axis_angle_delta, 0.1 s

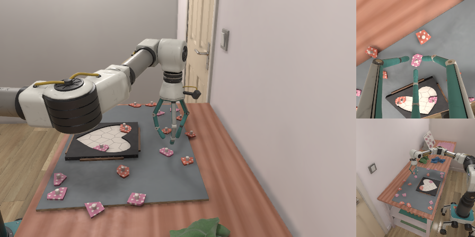R 702 -157 73, 0 0 -100, -93 -36 0, 41, tips 0 -27 200, 23 13 200, -23 14 200. Base. Camera 456 -969 535, 29 86 -42, 95 -30 4

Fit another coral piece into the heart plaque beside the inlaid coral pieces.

position: 3.0 -5.3 -0.1; rotation: -0.02 -0.04 -1.00 8.3; gripper: 4.1; thumb: 0.0 0.1 0.0; index: 0.0 0.0 0.0; middle: 0.0 0.0 0.0
